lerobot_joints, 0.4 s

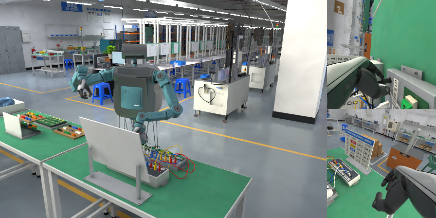R joints 74 38 -45 104 68 -88 65, 521 -131 384, -12 45 -88, 99 -1 -14, 10, tips 18 29 107, 17 65 108, 6 44 74. L joints 29 35 -53 104 0 -62 9, 502 209 59, 34 46 -82, -78 63 3, 15, tips 15 -26 124, 15 -69 126, 7 -43 72. Torso joints 380. Base. Camera 2000 950 832, -90 -32 -28, -34 94 1
{"right_j1.pos": 74.2, "right_j2.pos": 38.2, "right_j3.pos": -45.3, "right_j4.pos": 104.2, "right_j5.pos": 67.6, "right_j6.pos": -88.4, "right_j7.pos": 64.7, "right_grip.pos": 11, "right_thumb_x.pos": 17.7, "right_thumb_y.pos": 28.9, "right_thumb_z.pos": 106.5, "right_index_x.pos": 17.5, "right_index_y.pos": 64.9, "right_index_z.pos": 107.6, "right_middle_x.pos": 6.4, "right_middle_y.pos": 43.6, "right_middle_z.pos": 74.2, "left_j1.pos": 28.9, "left_j2.pos": 35.5, "left_j3.pos": -53.3, "left_j4.pos": 103.6, "left_j5.pos": 0.2, "left_j6.pos": -61.6, "left_j7.pos": 9.4, "left_grip.pos": 15, "left_thumb_x.pos": 15.0, "left_thumb_y.pos": -26.4, "left_thumb_z.pos": 124.2, "left_index_x.pos": 15.1, "left_index_y.pos": -69.1, "left_index_z.pos": 125.5, "left_middle_x.pos": 6.6, "left_middle_y.pos": -43.2, "left_middle_z.pos": 71.8, "t1.pos": 379.7, "forward.pos": 0.0, "left.pos": 0.0, "turn_left.pos": 0.0}

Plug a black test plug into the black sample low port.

{"right_j1.pos": 74.2, "right_j2.pos": 38.3, "right_j3.pos": -45.3, "right_j4.pos": 104.3, "right_j5.pos": 67.6, "right_j6.pos": -88.4, "right_j7.pos": 64.7, "right_grip.pos": 11, "right_thumb_x.pos": 18.0, "right_thumb_y.pos": 29.0, "right_thumb_z.pos": 106.2, "right_index_x.pos": 17.4, "right_index_y.pos": 64.5, "right_index_z.pos": 107.4, "right_middle_x.pos": 6.3, "right_middle_y.pos": 44.1, "right_middle_z.pos": 73.5, "left_j1.pos": 29.7, "left_j2.pos": 35.7, "left_j3.pos": -52.7, "left_j4.pos": 110.9, "left_j5.pos": 1.5, "left_j6.pos": -69.1, "left_j7.pos": 8.5, "left_grip.pos": 15, "left_thumb_x.pos": 15.2, "left_thumb_y.pos": -25.5, "left_thumb_z.pos": 124.2, "left_index_x.pos": 14.9, "left_index_y.pos": -68.0, "left_index_z.pos": 125.6, "left_middle_x.pos": 6.6, "left_middle_y.pos": -43.2, "left_middle_z.pos": 73.8, "t1.pos": 379.7, "forward.pos": 0.1, "left.pos": 0.1, "turn_left.pos": 0.0}
